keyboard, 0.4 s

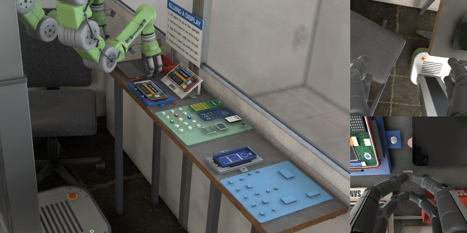R -46 930 2009, 15 98 8, -46 0 89, 1, tips 18 -8 147, 18 9 147, -18 6 146, -18 -5 146. L -298 883 2175, 0 100 0, 57 0 -82, 126, tips 18 74 147, 18 -74 147, -18 -74 147, -18 74 147. Base. Camera 961, 2 49 87, 100 -5 0

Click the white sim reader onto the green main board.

R> d1 r15 s16 x1
